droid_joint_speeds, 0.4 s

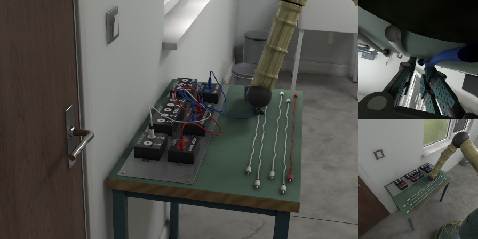R joints 126 14 7 112 -97 -84 -16, 671 -468 29, 2 -95 -31, 100 2 0, 20. Torso joints 512. Camera 845 1581 802, 5 -91 -40, -100 -6 2

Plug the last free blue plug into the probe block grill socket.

[0.00, -0.01, 0.00, 0.00, 0.00, -0.01, 0.00, 1.00, 0.000]
